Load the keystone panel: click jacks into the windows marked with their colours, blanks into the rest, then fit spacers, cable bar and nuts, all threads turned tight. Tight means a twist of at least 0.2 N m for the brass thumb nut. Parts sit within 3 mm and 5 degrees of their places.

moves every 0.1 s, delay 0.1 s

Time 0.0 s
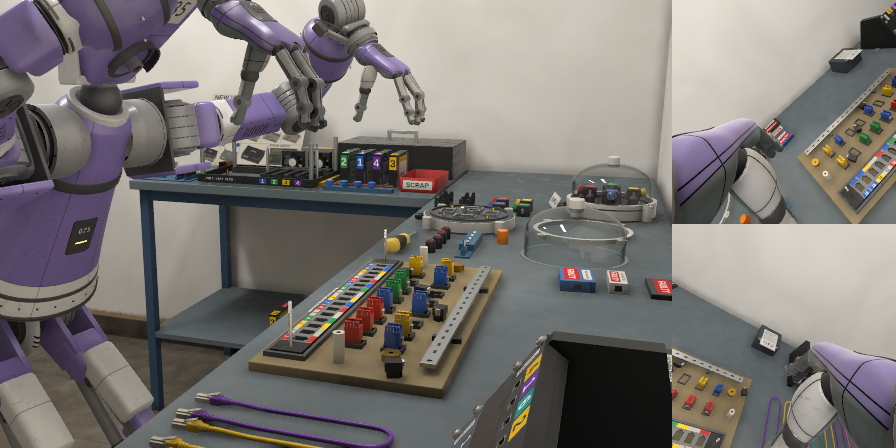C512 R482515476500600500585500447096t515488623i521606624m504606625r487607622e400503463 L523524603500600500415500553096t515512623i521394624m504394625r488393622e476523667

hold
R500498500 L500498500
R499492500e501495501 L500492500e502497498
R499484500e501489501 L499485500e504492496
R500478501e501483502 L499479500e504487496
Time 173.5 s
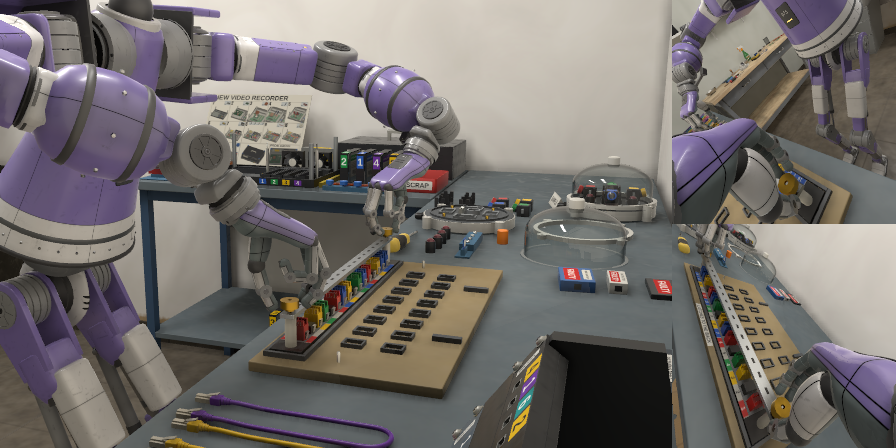C512 R484573482505600502593495536029t515525624i524569625m507569626r490540566e397497443 L523572587496600496575505566029t515475624i524431626m506431625r490460566e498501649

R501500498499473500500 L499501501500474500500
R500500500500471500500e509507500 L499500501499472500500
R500500501501470500500 L499500501499471500500
R500500501500469500500 L499500501500470500500e483494521
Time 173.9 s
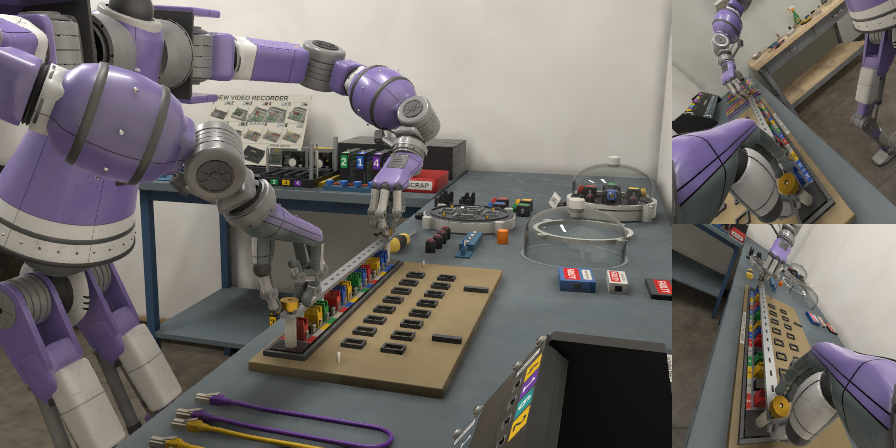C512 R484573481504600504571495571029t515525624i524569625m507569626r490540566e401497443 L523573587498600495541505591029t515475624i524431626m506431625r490460566e491501659

R501498501500466500500 L500500500500467500500
R501499501500464500500 L500501500500465500500e483490518
R501500500500464500500 L500501501500464500500
R501500500500468500500 L500499500500467500500
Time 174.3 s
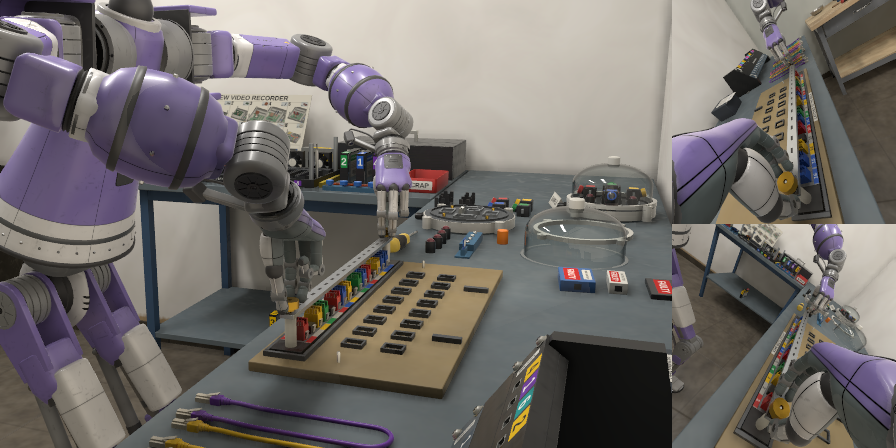C512 R485572481502600505527495596029t515525624i524569625m507569626r490540566e411500444 L523573588501600495492505600029t515475624i524431626m506431625r490460566e484498668

R500501500500472500500 L499499499499472500500
R500501500500473500500 L499500499499474500500e491504508
R500500500499473500500 L499500499500473500500e492513506
R501500500499471500500 L500501500501470500500
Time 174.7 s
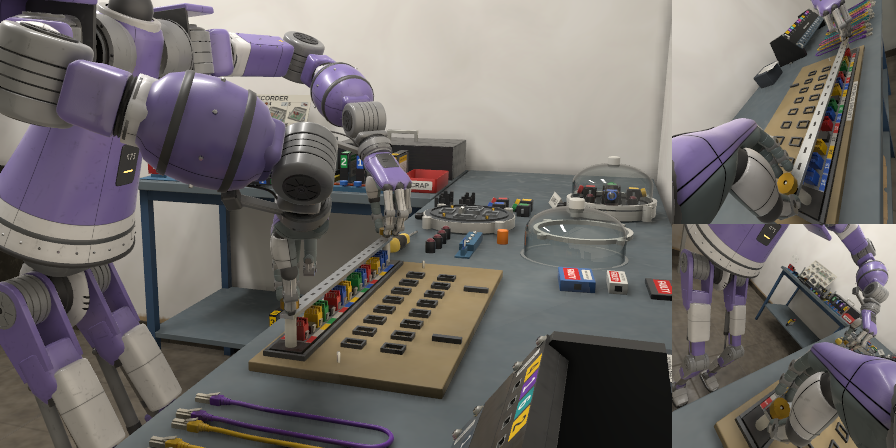C512 R485573481500600506483494598029t515525624i524569625m507569626r490540566e423502447 L522573587502600495452505587029t515475624i524431626m506431625r490460566e480496672

R501500500499467500500 L501500500500466500500e498517500
R501500500500464501500 L501499499500464499500e502521496
R501500500499458500500 L501500500500457499500
R501500501499451500500t500501500i500499500m500498500e533496521 L501500499500449499500i500503499m500501500
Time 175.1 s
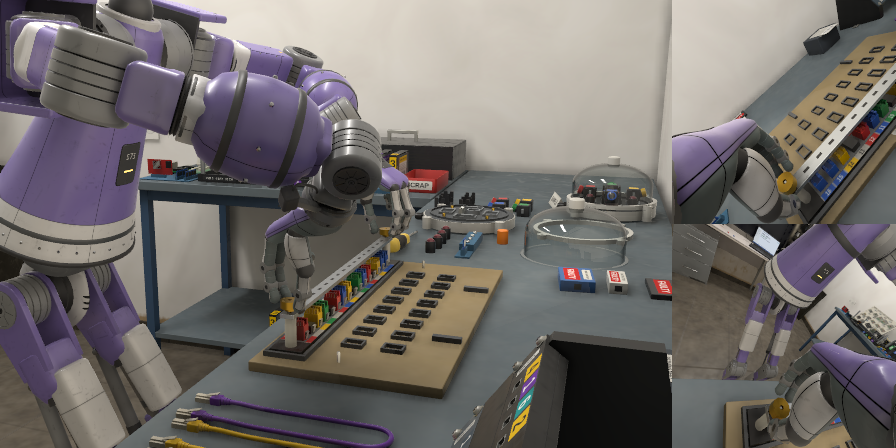C512 R485573481497600505436494577029t515525624i524569625m507569626r490540566e436503453 L522573587504600498415505552029t515475624i524431626m506431625r490460566e479504672

R501501501499446500500t500505500i500495500m500494500 L501499499500445499500t500496500i500507499m500505500
R501500500499444500500e524493519 L501499499500444499500i500506500
R500500500499452500500t500505500i500495500m500494500 L500500499500451500500t500496500i500504500m500505500
R500500501499462500500t500504500i500495500m500499499 L500500498501461500500t500501500i500505500m500505500
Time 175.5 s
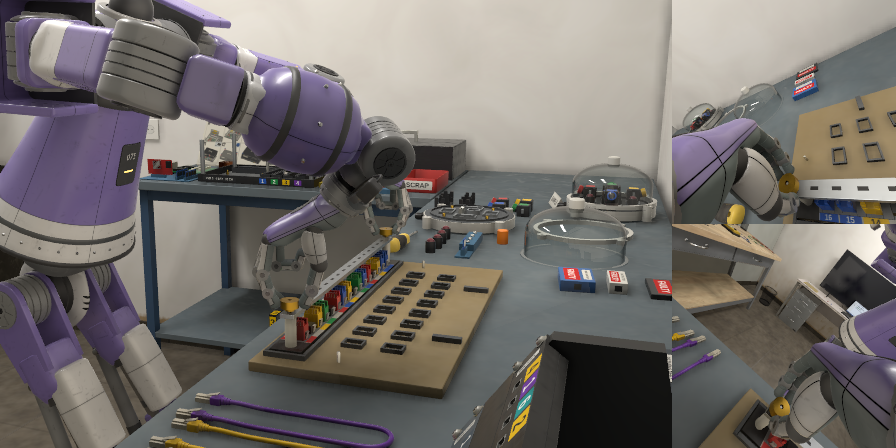C512 R485572481495600501400495508020t515529624i524564625m507565626r490540566e448501462 L523572587506600500404506474021t515472624i524437625m506436625r490460566e490513658

R499501501500486500500t500499500i500495500 L499501499502486500500i500503500m500505500
R500500500500514500500t500503499i499499499m500497499e499500498 L499501500501514501500t500495499i499502499m500502499
R500500499500536500500t501510497i499496498m499494498r500500498 L499501501501536501500t501488497i498505498m500505497r500500497
R500500500500549500500t501515496i499495498m499492498r500500497 L499501501501550501500t501482495i498508497m499508496e475477544
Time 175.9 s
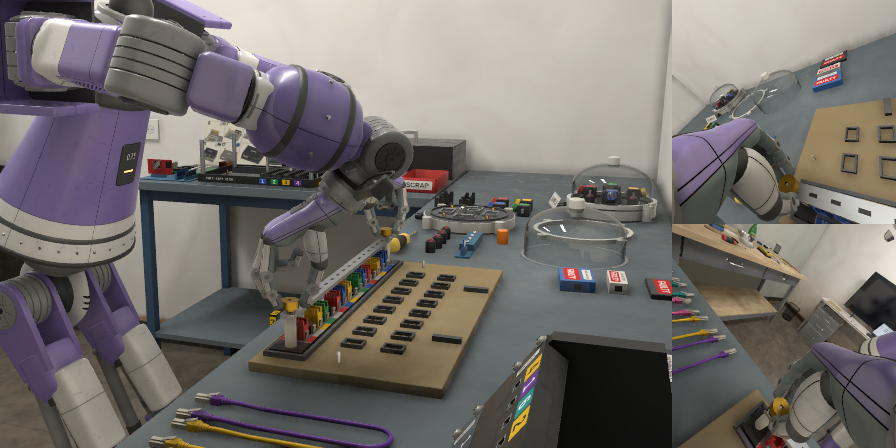C512 R485573482495600500400495502019t515529625i524563625m507564625r490540566e450500463 L523573587506600501406506467018t516472624i524439625m506438626r490460566e493517651

R499500500500554500500r500500497 L499501501500556500500r500500497
R499500500501555500500r500500497e471503479 L499501501500557500500i499509497r500500497
R499500500501551500500r500500497 L499500502500552500500
R500500500500543500500r500500497 L500500502499544501500r500500497e485479516
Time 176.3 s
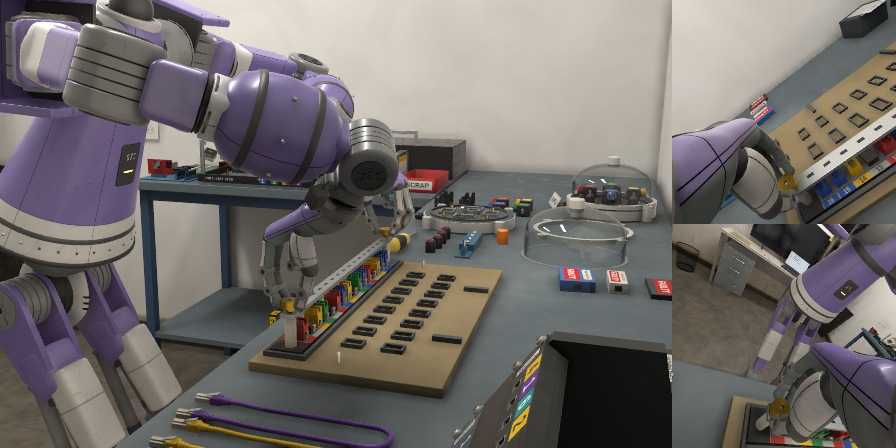C512 R485573481496600504432495573017t515530624i524562625m506563626r490540562e441502456 L522573587505600499411505545016t516469624i524439625m506438625r490460561e482508669

R500500500500538500500r500500497 L500501501499539501500t499485496m500508497r500499497e495478507
R499500500501534500500r500501497 L500500501499535500500e501481501
R500500500501530499500 L501500501499531500500i498509497r500499497
R500500500500528499500 L501500501499529500500
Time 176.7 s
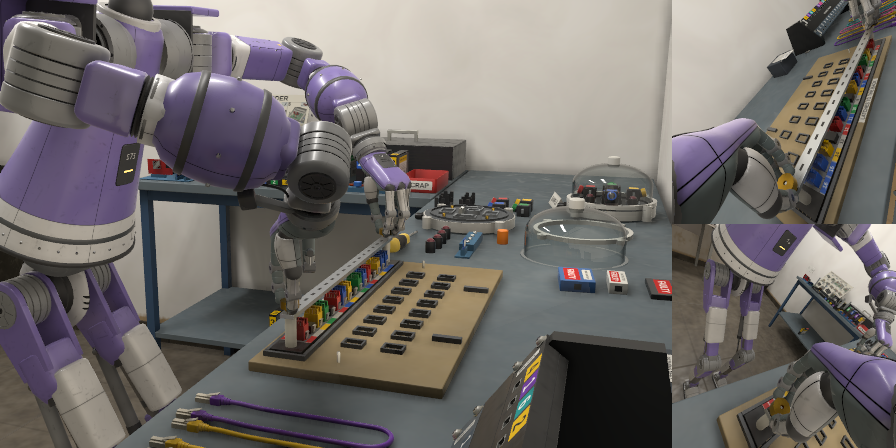C512 R485573481499600506482494598017t515530624i524562625m506563626r490541558e427502449 L522573587503600496448505586016t515469624i524439625m506437625r490459558e479499673

R500500500500527500500t502513496r500501498e473495491 L502500502500528500500
R500500500500530500500 L502500501500530500500t500485495r500499499
R500500500500533500500 L502500501500533500500
R499500500500534500500r500501499 L502500501500535500500
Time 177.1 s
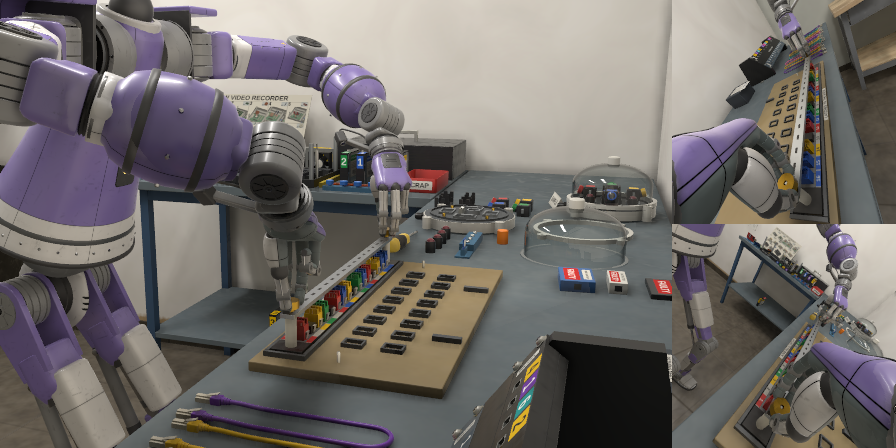C512 R485573481502600505526495596017t515531624i524562625m506563626r490542556e415501445 L522573587500600495490505599016t516469624i524439625m506437625r490458556e482498670

R499500500500534500500e473492496 L502500500499535500500e519504480
R500500500500532500500i498494498m500492496 L502500500499533500500
R500501500500532500500t502515496m500491496 L502500500500532499500
R499501500500531500500t502517495i498492498m500490496 L501500500500531499500
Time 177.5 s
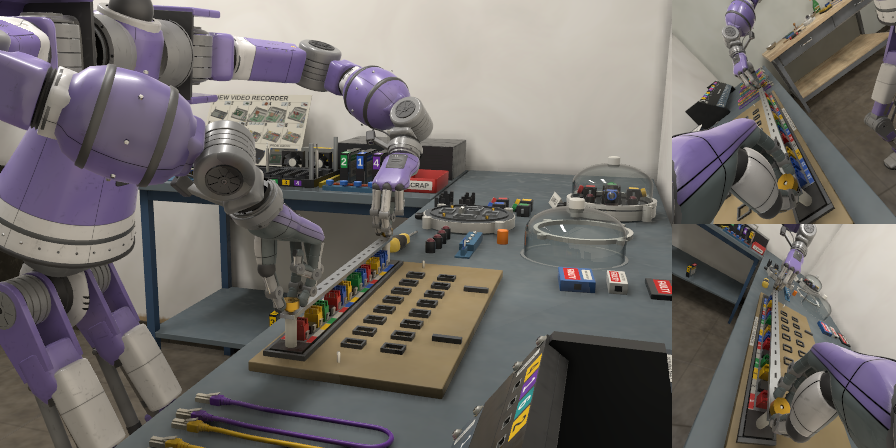C512 R485573481503600503569495572017t515530624i524562625m506563625r490543555e403498443 L523573587498600494540506591016t516469624i524439625m506438625r490457556e489500662

R499500500500529500500 L501500499501529500500e518501474
R499500500501528500500 L501500499501529500500t498485495
R499501500501528500500i499492497 L501500499501528500500
R500501500500529500500 L501500499501528500500
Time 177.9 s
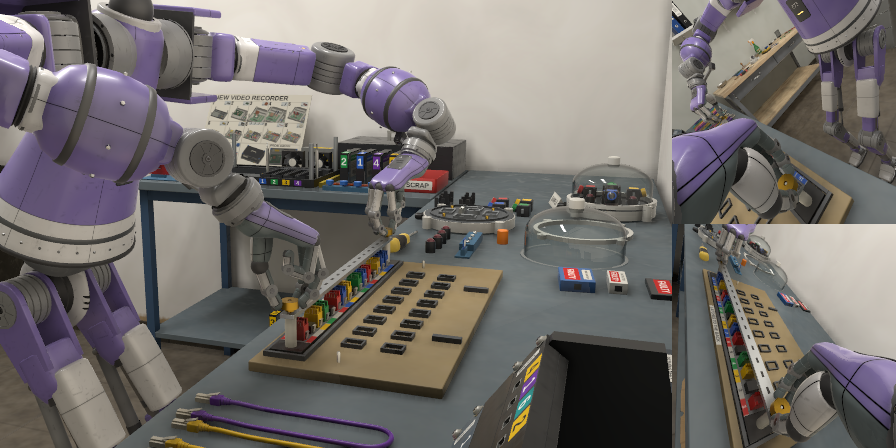C512 R484573482505600502593495536016t515531624i523562625m507563626r490543555e398497443 L523573587496600496575506565016t515470624i523439625m506438625r490457556e496502652

R500501500499532500500 L501500499500532499500
R500500500500537500500 L501500499500536499500e514498468
R500500500500540500500 L501500499501539499500
R500500500500547500500 L501500498501547499500
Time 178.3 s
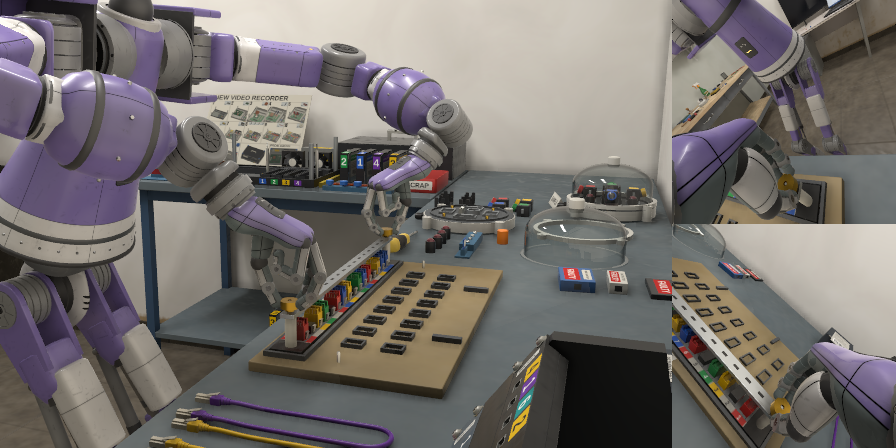C512 R484573482505600500599495486016t515531624i524562625m507563626r490543555e398501443 L523573587495600498598506521016t515470624i523439625m506438625r490457556e502503640

R501500500500553500500e550514508 L500500498501553499500e510496464
R501500500499556500500 L500500498501555499500
R500500500499553501500t502512496i499495498m499493497e557516519 L500500498501553500500t499489497i499506498m500505498e505492476
R500500500499545501500t501504499i500499500m500498499 L500499498501545500500t500497499i500502499m500502499
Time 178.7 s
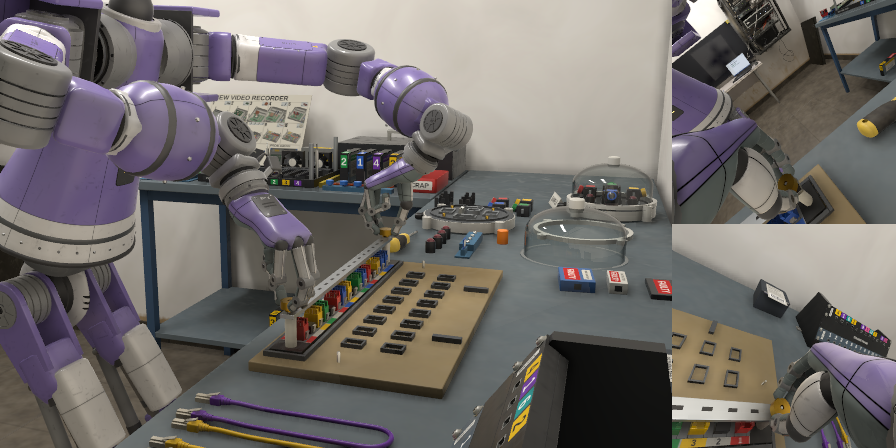C512 R485573482505600496561494421016t515531624i524561625m507563626r490543555e417507446 L523573587495600502584505446016t515470624i524439625m506438625r490457556e506501626

R500500500499535501500t500499500i500501500m500501500 L499500498501534499500t500501500i500499500m500499500
R499500500499520501500t500499500i500502500m500502500 L500500499500520499500t500501500i500499500m500499500
R499500500t500499500i500502500m500502500 Lt499502500i499499500m500498500
Rt500498500i500503500m500502500 Lt499502500i500498500m500497500
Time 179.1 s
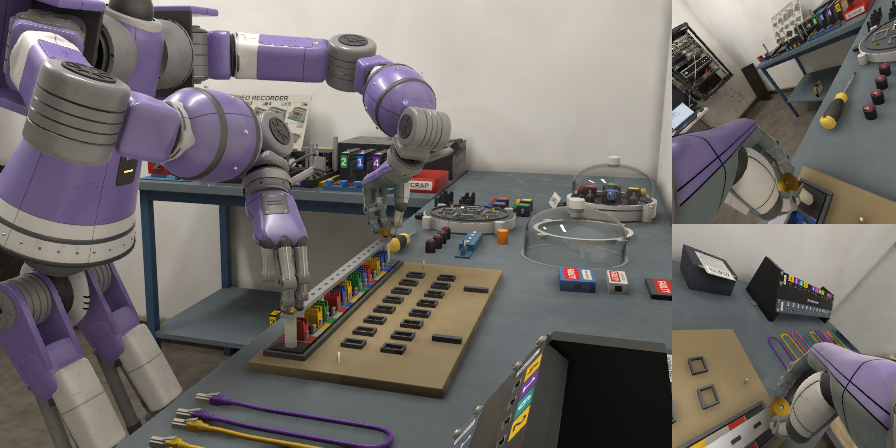C512 R485573482502600494523494403020t515529624i524563625m507565626r490543555e431512452 L523573587496600504555505417020t516472624i524437625m506436625r490457556e507499622

Rt500496500i500505500m500505500r500499502 L500500500501500499500t499504500i500497500m500496500
Rm500504500r500499505 Lt499503500i500497500
Rr500497506 Lt499501500i500497500m500498500r500501502
R500500500500497500500m500500499r500498506 L500500500500497500500m500499500r500501505
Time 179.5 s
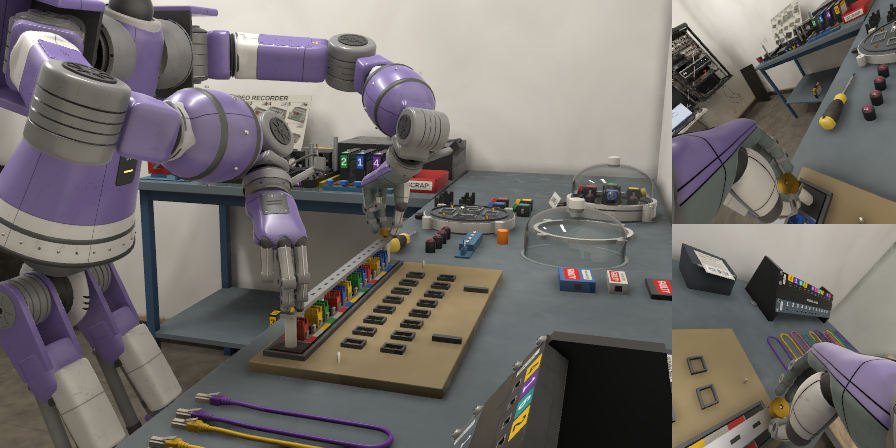C512 R485573482502600494523494403028t514525624i524568625m507569626r490542559e431512452 L523573587497600505555506417027t515475624i524434625m506432625r490457556e507499622

R500500500500485500500r500499505e489492493 L500500500500485500500i500498500r500503506
R500500500500471500500r500500504 L500500501500470500500r500502506
R499501499501457500500 L501500501500457500500t500501500r500501505e498505511
R499500499501449500500 L501500501500449500500m501499500
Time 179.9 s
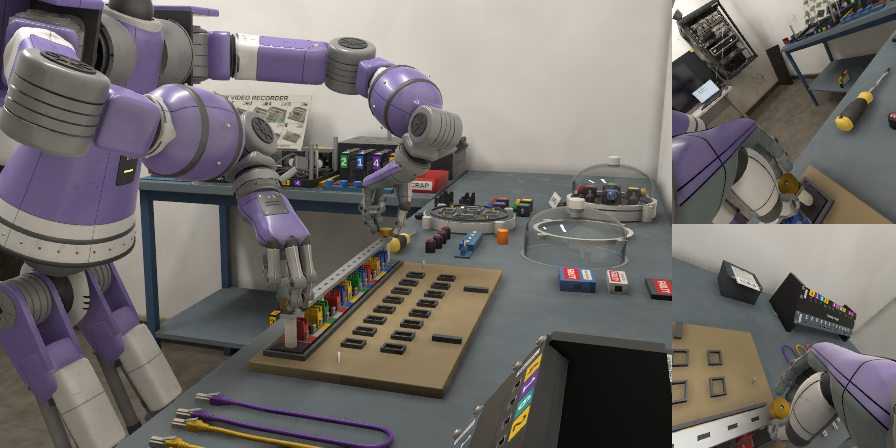C512 R485573482503600495552494415029t514525624i524569625m507569625r490540565e426509450 L523573587496600504578506438028t515475624i524431625m506432625r490460563e507500623

R499500499500445500500 L500500500500446500500
R499499500500446500500e449483491 L500500501499447500500r500500501e491503534
R499500499500451500500 L500500502499452500500
R499500499501457500500 L500499501500458500500
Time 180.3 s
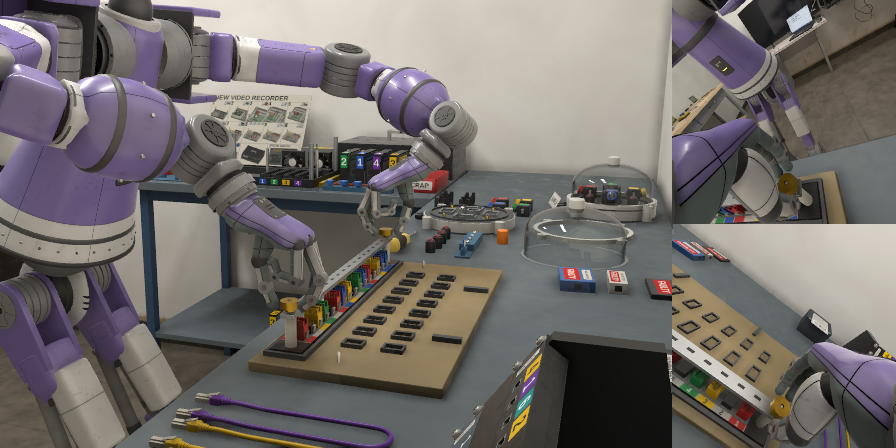C512 R484573482505600498597495478029t514525624i524569625m507569625r490540566e404503443 L523573587495600499599505513029t515475624i524431625m507431625r490460565e504503634

R499500499501462500500e487488499 L500500500500463500500e487499533
R501499499501469499500 L500500500499469500500
R502499499501472499500 L500500501499472500500
R501500499500473500500 L500500501500474500500
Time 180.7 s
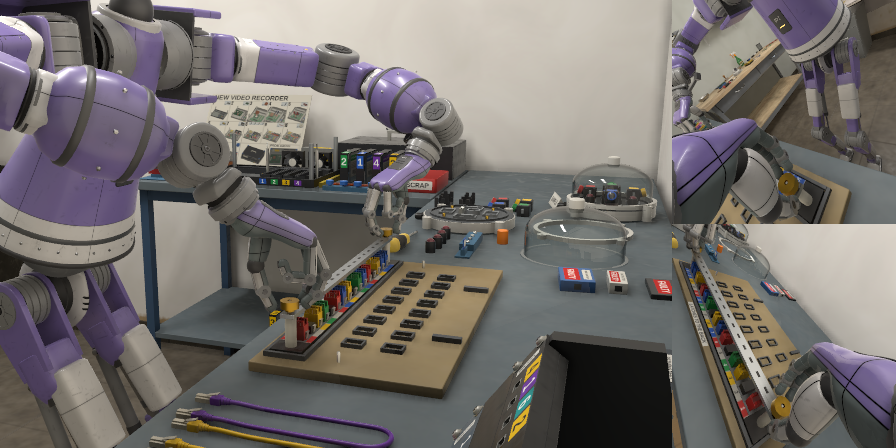C512 R484573482505600501595495531029t514525624i524569625m507569625r490540566e397498443 L523573587495600497579506562029t515475624i524431625m507431625r490460566e499503647

R501500499500473500500 L499500501500473500500e486495523
R500500499500472500500e511505501 L499500500499472500500
R500499500500470500500 L500500500499470499500
R499500501501469500500 L500501501500470500500
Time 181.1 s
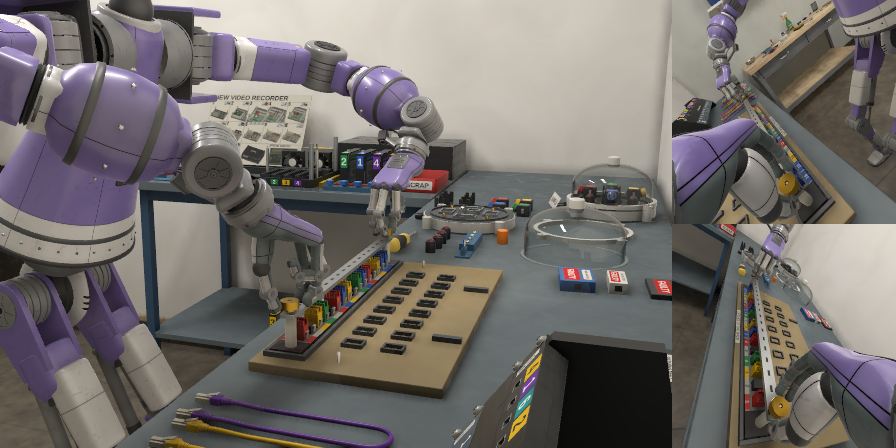C512 R485573481504600503575495566029t514525624i524569625m507569625r490540566e401497443 L523573587498600495547506588029t515475624i524431625m507431625r490460566e492501658

R501500501501467500500 L499500501500468500500
R501500500500465500500 L499500501500466500500
R501499500500465500500e531503506 L500500500500465500500e485489516
R501500500500467500500 L500500500500467500500
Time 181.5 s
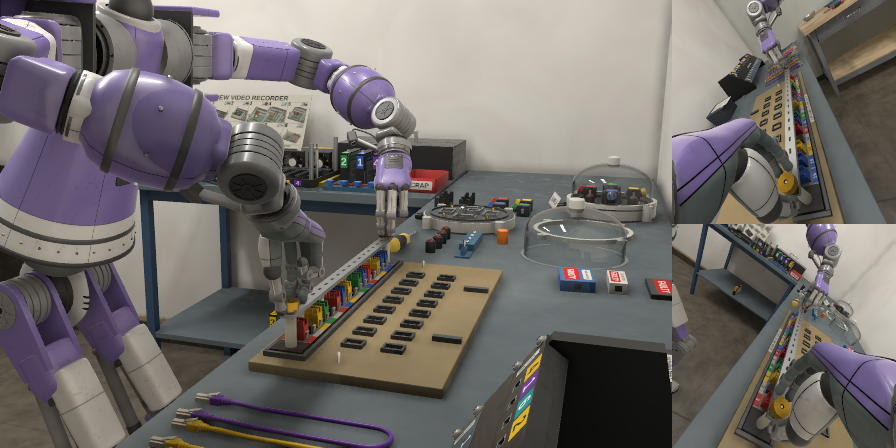C512 R485573481502600505533494594029t514525624i524569625m507569625r490540566e410500444 L523573588500600495499505600029t515475624i524431625m507431625r490460566e484500667

R501500500500469500500 L499499499500470500500
R500501500500471500500 L498500500499472500500
R500500500499473500500e526500509 L499500500499473500500e492508507
R500500500499472500500 L500500500500471500500
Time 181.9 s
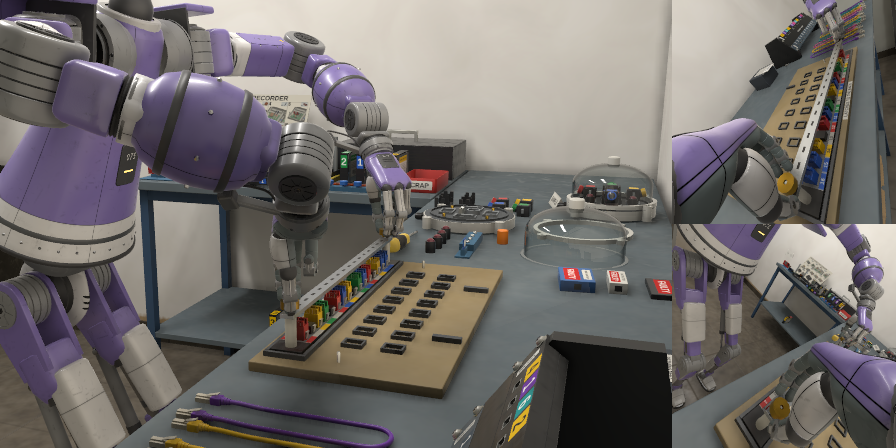C512 R485573481500600506487494599029t514525624i524569625m507569625r490540566e422502447 L522573587503600495455505589029t515475624i524431625m507431625r490460566e480496672

R501500500499469500500 L501501500501468500500e497517501
R501500500500465500500 L501500499500464500500e500520498
R501501501500460500500 L501500500500459499500
R501501501499453500500e534498521 L501499499500452499500
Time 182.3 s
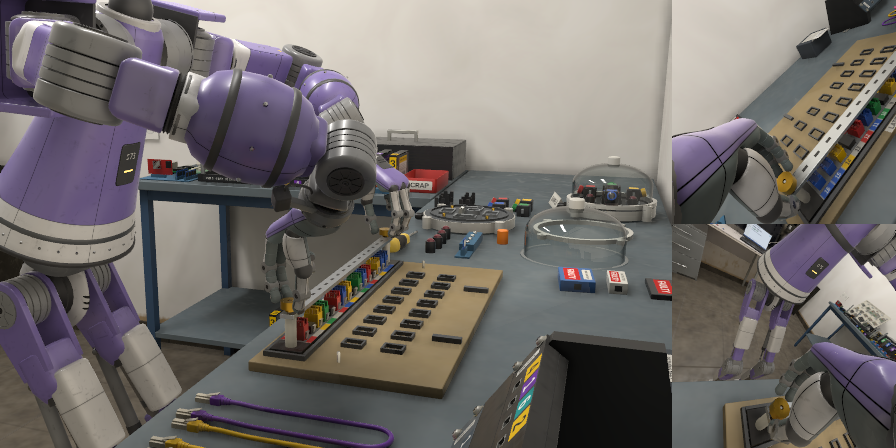C512 R485573481497600505441494581029t514525624i524569625m507569625r490540566e434502453 L522573587504600498418504557029t515475624i524431625m507431625r490460566e478503672

R501500501499448500500t501504500i500497500m500496500 L501499498500447499500t500496500i500505500m500505500
R501500501499445500500t501505500i500496500e526494520 L501500499500444499500
R500500500499448500500m500496500 L501500499500447500500t500496500i500505500m500506500
R500500500499456500500t500504500i500496500m500496500 L500500499501456500500t500496500i500505500m500506500
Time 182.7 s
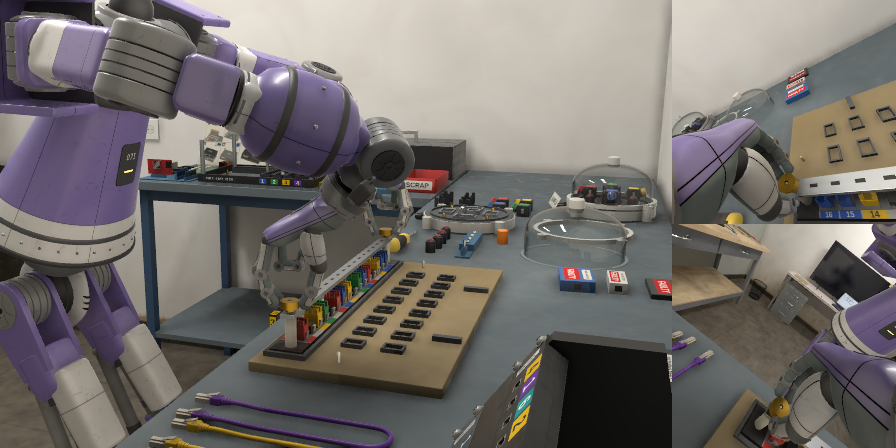C512 R485573482495600501401495516022t515528624i524566625m507566625r490540566e447501461 L523573587506600500402505481022t515472624i524435625m507435626r490460566e489512660

R500500501499475500500t500499500i500496500m500496500 L499501499502475500500t500501500i500505500m500506500
R500500500500503500500i500496500m500501500e501498500 L499500499501503500500m500501500
R500500500500528500500t500501500i499500500m499500500e495502496 L499501500501528501500t502494499i499503499m499503498e490486524
R500500500500545500500t500508498i499498499m500497499 L499501501501545501500t502486497i499506498m499506497r500500498
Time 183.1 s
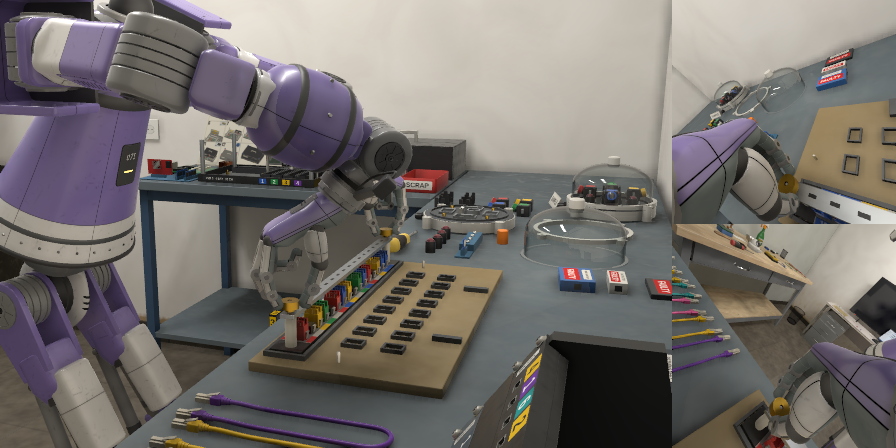C512 R485573481495600500400495497020t515528624i524563625m507564625r490540566e450499464 L523573587506600502407506463020t514473624i524438626m507438626r490460566e494517650

R500501500500553500500t501514496i499495498m500493498r500500497e481506485 L499501500500553501500t502481495i498509497m499509496r500500497
R499501499500556500500t502517495i499492497m500492497 L499501500500557500500t501483495
R499500499501553500500t503517495i499491498r500500497 L499500501500554500500t501483495i498511496m500509497r500500497
R499500499501546500500r500500497e466500479 L499500501500547500500r500500497e481479520
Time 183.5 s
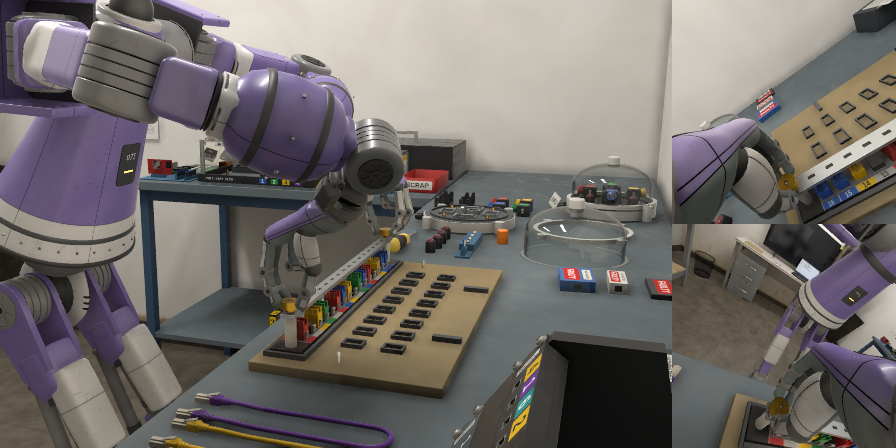C512 R485573482496600503426495567016t514531624i524563625m506562625r490540563e443502458 L523573587505600499408505538016t515470624i523438626m506440625r490460563e483508667

R498500499500540500500 L500501501499541501500i499512496e492477510
R498500499500536499500i498492497r500500497 L500501501499536501500m500509496r500500497
R499500499501531499500 L500500501499531500500e503487498
R499500500501529500500t504516495r500501497 L500500501499529500500
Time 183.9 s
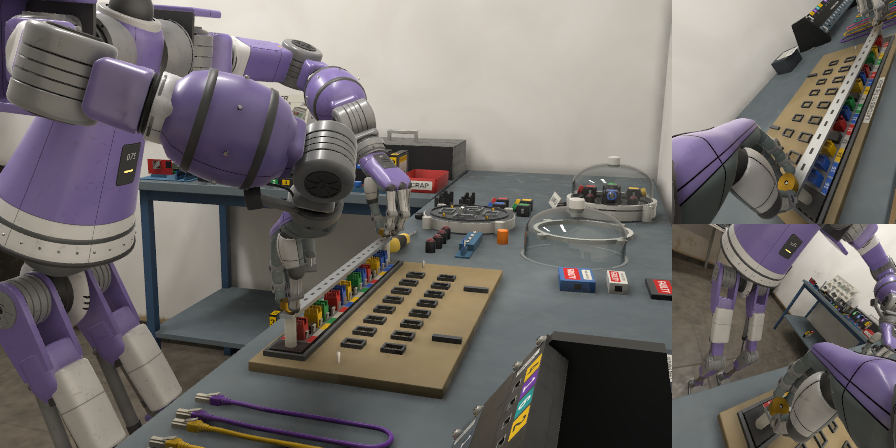C512 R485573481499600505477495597016t514531624i524563625m506562625r490540560e429502450 L522573587503600496445505583016t514470624i525438626m506440625r490460559e478500673

R499500500500528500500 L501500501500528500500r500499498
R499500500500529499500 L501500501500529500500
R498500500500531499500t504516495r500501499e470494492 L501500501500532500500
R498500501500534500500 L501500501500534501500r500499499
